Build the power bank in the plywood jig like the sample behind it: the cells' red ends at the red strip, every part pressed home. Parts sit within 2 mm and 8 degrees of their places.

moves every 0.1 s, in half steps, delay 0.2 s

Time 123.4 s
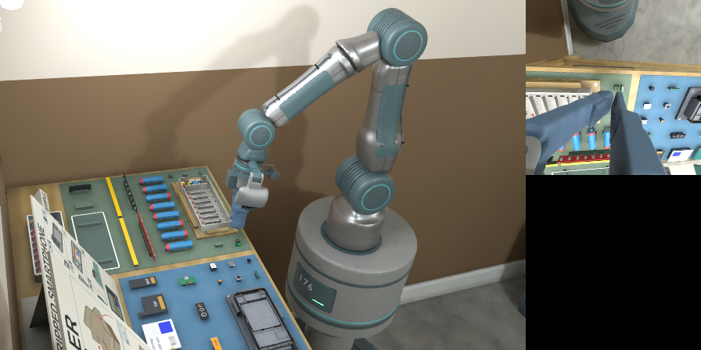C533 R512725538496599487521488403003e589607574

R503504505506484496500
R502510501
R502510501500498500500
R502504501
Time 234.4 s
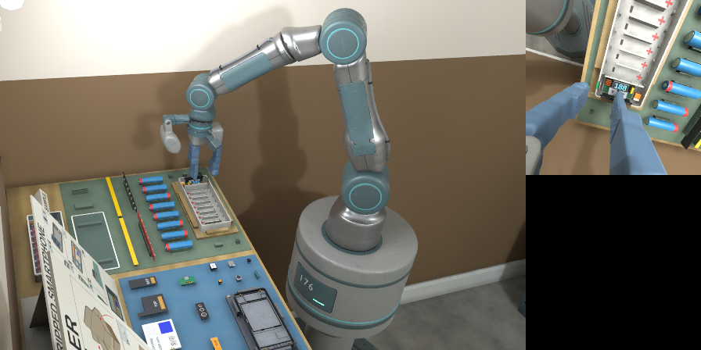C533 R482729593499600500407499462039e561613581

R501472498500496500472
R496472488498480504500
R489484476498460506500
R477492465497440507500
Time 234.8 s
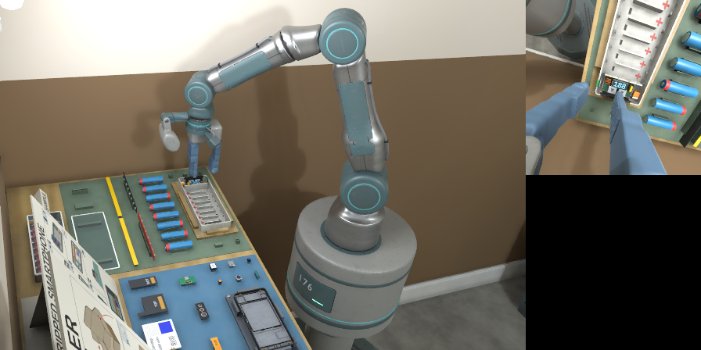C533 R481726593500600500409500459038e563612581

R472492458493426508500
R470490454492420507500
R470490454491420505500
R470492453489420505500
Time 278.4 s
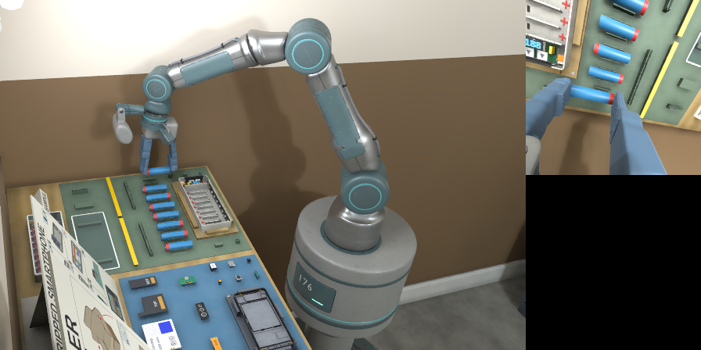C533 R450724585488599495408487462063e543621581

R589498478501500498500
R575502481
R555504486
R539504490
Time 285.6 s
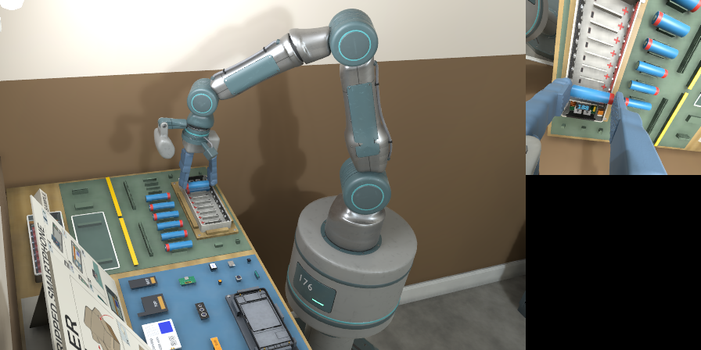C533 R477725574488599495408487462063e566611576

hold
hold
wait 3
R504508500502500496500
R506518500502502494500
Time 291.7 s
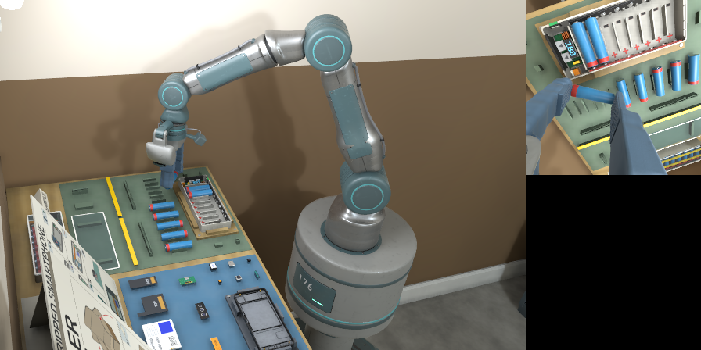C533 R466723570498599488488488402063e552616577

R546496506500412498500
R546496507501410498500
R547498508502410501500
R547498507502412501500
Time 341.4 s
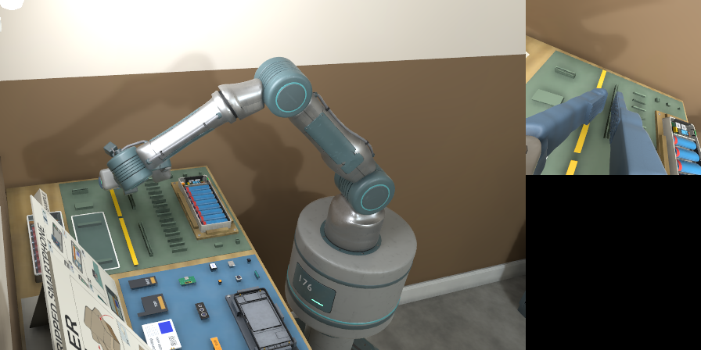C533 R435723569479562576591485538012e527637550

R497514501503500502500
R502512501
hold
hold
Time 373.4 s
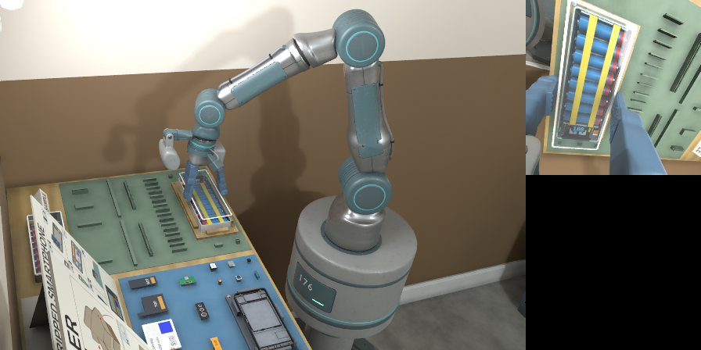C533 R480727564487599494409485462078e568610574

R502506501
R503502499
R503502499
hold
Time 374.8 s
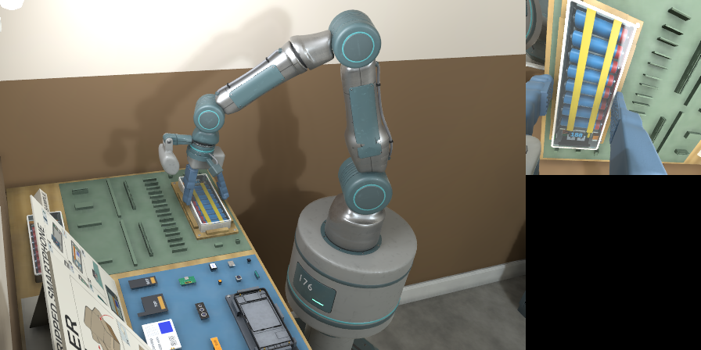C533 R480730564487599494408485463084e566611574

R517476507502500494500
R541486516505498487500
R552498521507498483500
R549506518507500483500
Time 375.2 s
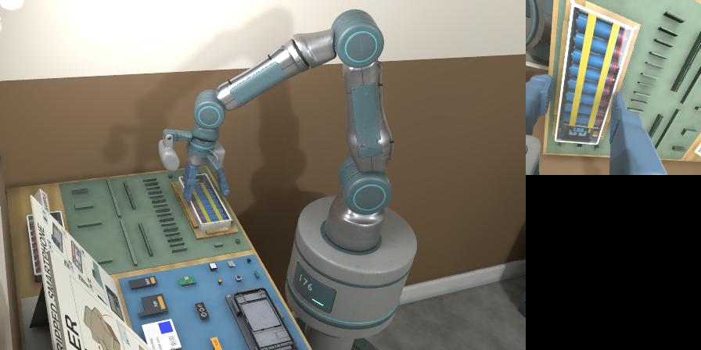C533 R482727565489599495408488463084e569610574

R534508512505500487500
R517508505
R506504502
R504502502
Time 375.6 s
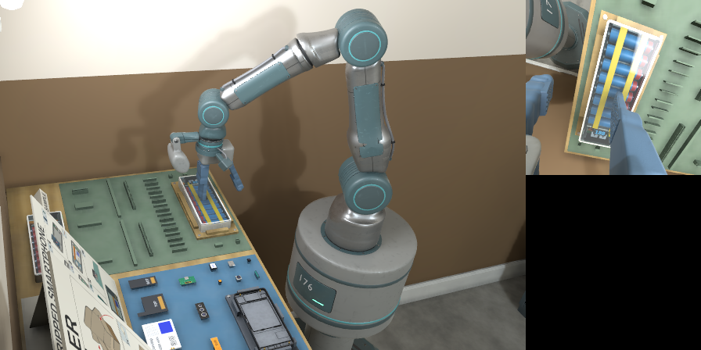C533 R490728568499600499408499462084e569610574

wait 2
R504510502
R504518502
R504526502
R504532502501500498500
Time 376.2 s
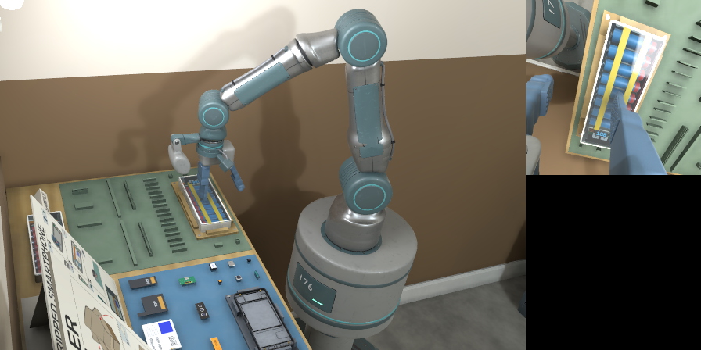C533 R491728569499600499408499462084e569610574

hold
R504532502
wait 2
R504538502
R504544502
hold
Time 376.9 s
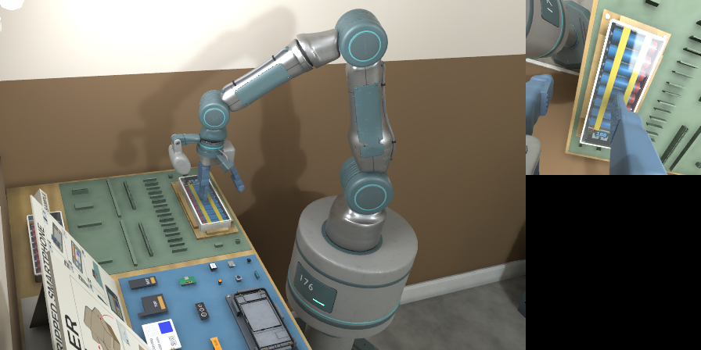C533 R491729569499600499408498462084e569610574

hold
hold
R504532502
R504518502
R504506502
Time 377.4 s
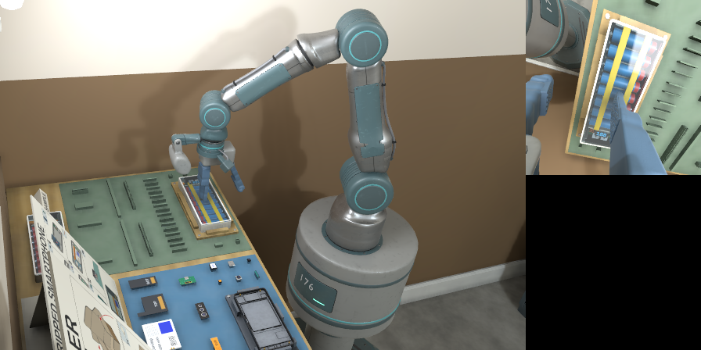C533 R491729569498600499408498462084e569610574

R504494502
R504492502
hold
R503500499
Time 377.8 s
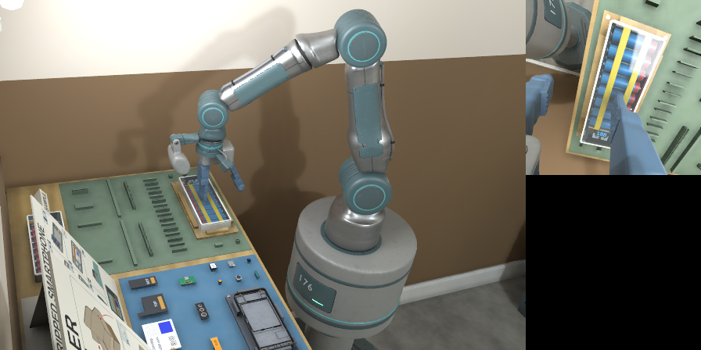C533 R491728569500600499408500462084e569610574

R503506499
R501504498
R500502500
R499502502
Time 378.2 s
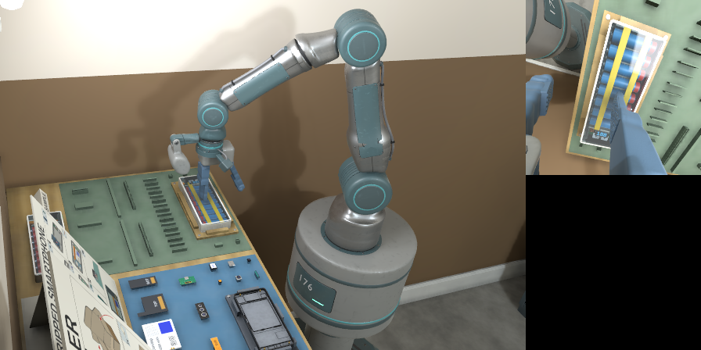C533 R491728569500600499408500462084e569610574

R501502503
R505502504
R506502502
R507502499
R504500495
R500500496
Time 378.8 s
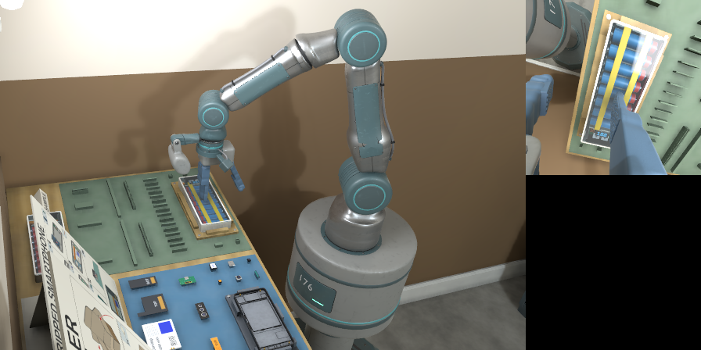C533 R491729569500600499408500462084e569610574

R496500498
R499500502
hold
R504500502
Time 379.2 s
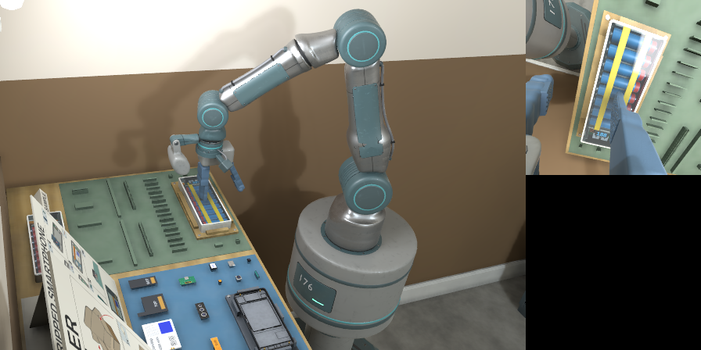C533 R491729568500600499408500462084e569610574

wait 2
R504508502
R504516502
R504524502
R504530502
hold
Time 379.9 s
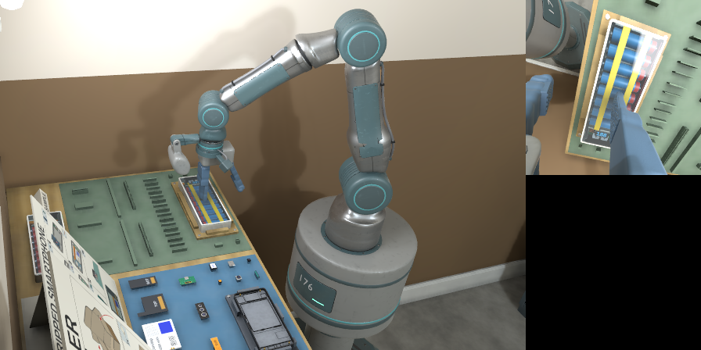C533 R491729568499600499408499462084e569610574

R504530502
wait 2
R504536502
R504540502
R504542502
hold
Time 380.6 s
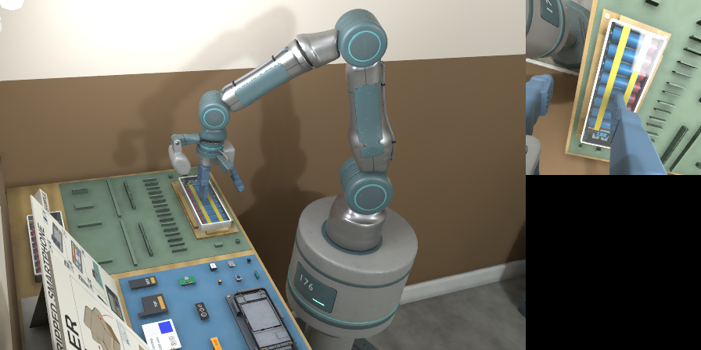C533 R491729568498600499408498462084e569610574

hold
R504520502
R504504502
R504500502
R504500502
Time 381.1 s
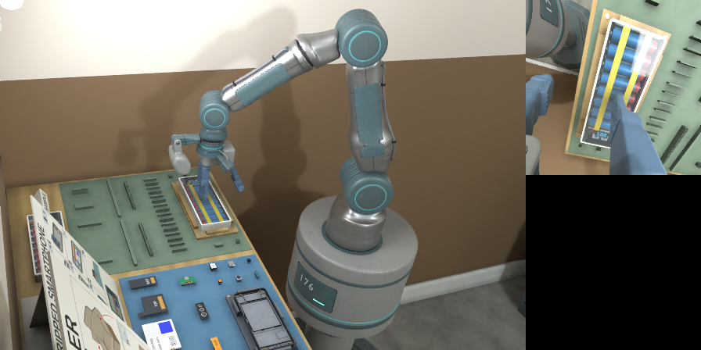C533 R490729568499600499408499462084e569610574

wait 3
R502502501
R500502500
R498502499
R496502498
hold
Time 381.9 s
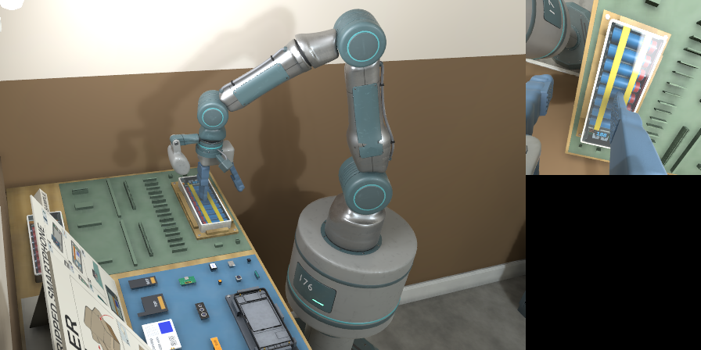C533 R490729569500600499408500462084e569610574

hold
hold
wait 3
R500496500499500502506
R502488501
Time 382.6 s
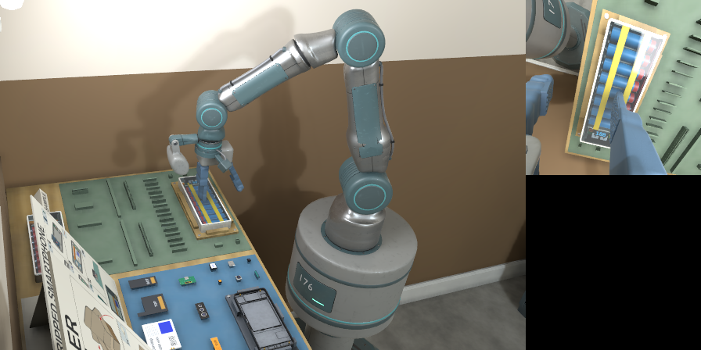C533 R490729568500600500408500462084e568610574

R504478502500500500500
R504468502
R503458499
R504446500
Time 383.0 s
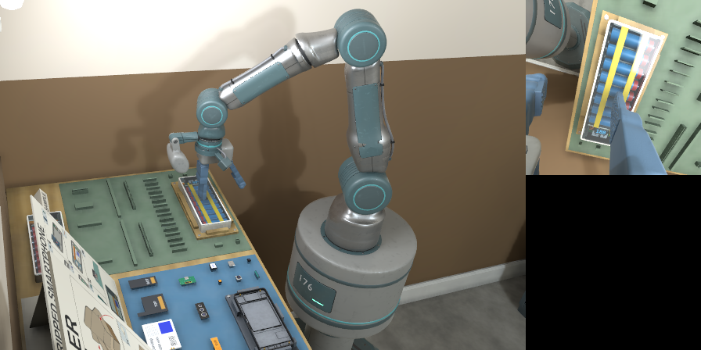C533 R490727569500600499408500462090e570610574

R504436500
R504434502
R504442502
R504454502
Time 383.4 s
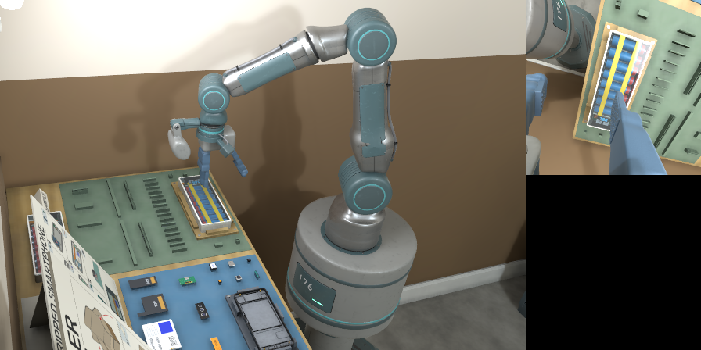C533 R490714569500600499408500462090e577608575

R504468500
R504478500
hold
hold
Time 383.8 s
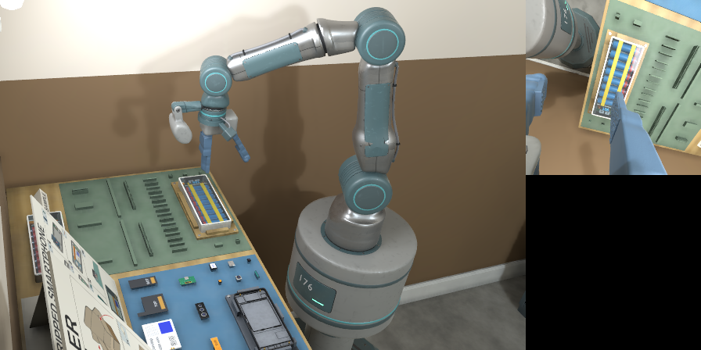C533 R491705569500600499408500462090e580608575

hold
hold
hold
hold
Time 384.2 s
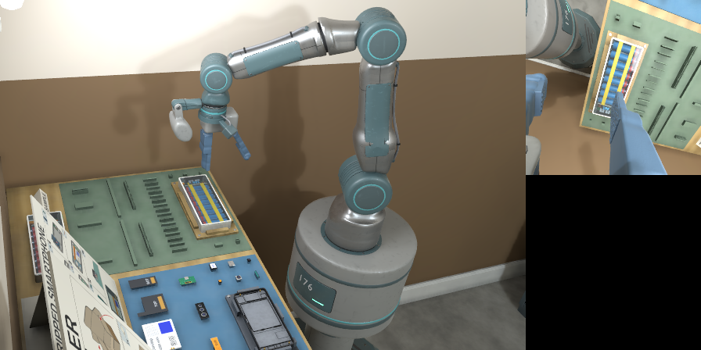C533 R491705569500600499408500462090e580608575

hold
hold
hold
hold
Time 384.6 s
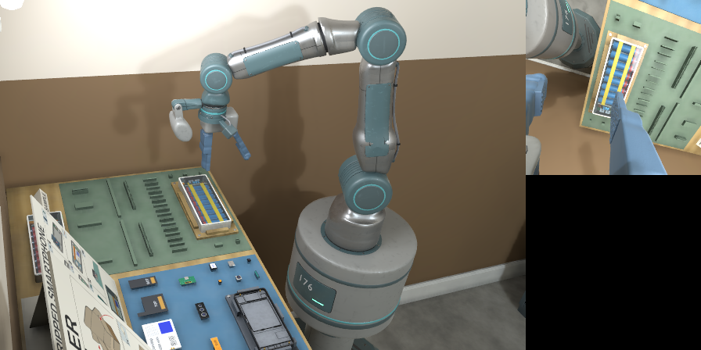C533 R491705569500600499408500462090e580608575

hold
hold
hold
hold
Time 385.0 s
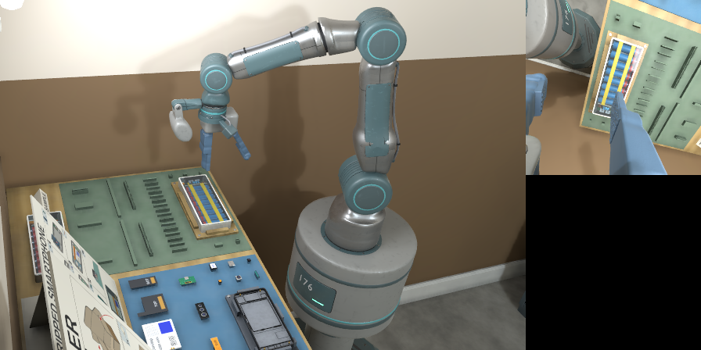C533 R491705569500600499408500462090e580608575

done
